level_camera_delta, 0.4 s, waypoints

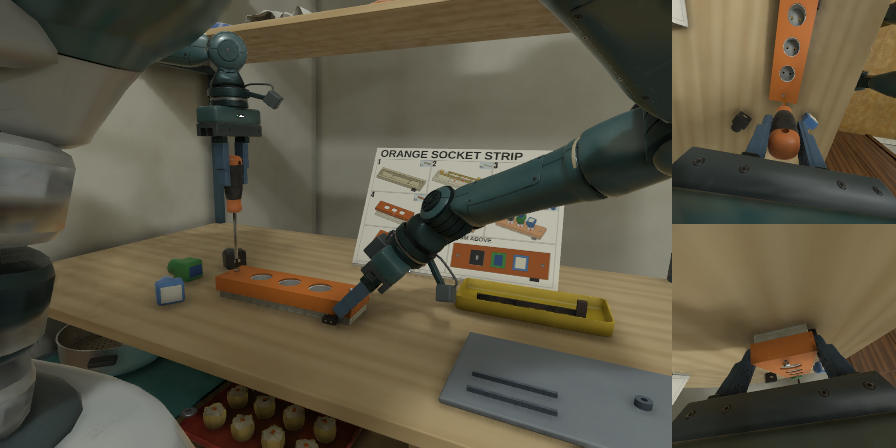R 31 251 619, -61 74 30, -44 0 -90, 78. L -183 67 724, 1 100 -1, -50 0 -87, 33. Base. Camera 281, 0 20 98, 100 -1 0

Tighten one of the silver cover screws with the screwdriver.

R500500500500500500490 L500510501501535500467 B500500500
